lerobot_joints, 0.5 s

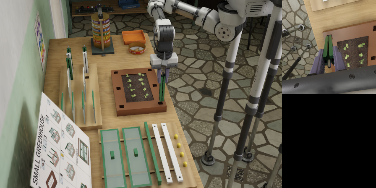R joints 42 101 -82 129 103 -89 -3, 575 152 170, 0 1 -100, 100 1 0, 20. Torso joints 639. Base. Camera 877 1321 1013, -14 -78 -61, -99 17 1
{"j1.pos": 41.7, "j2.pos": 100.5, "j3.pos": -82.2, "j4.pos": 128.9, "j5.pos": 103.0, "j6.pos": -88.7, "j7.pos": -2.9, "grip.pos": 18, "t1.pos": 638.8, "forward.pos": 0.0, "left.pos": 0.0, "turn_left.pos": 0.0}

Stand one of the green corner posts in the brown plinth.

{"j1.pos": 41.5, "j2.pos": 99.5, "j3.pos": -84.8, "j4.pos": 129.1, "j5.pos": 100.6, "j6.pos": -88.0, "j7.pos": -1.4, "grip.pos": 0, "t1.pos": 638.8, "forward.pos": -0.1, "left.pos": 0.2, "turn_left.pos": 0.0}
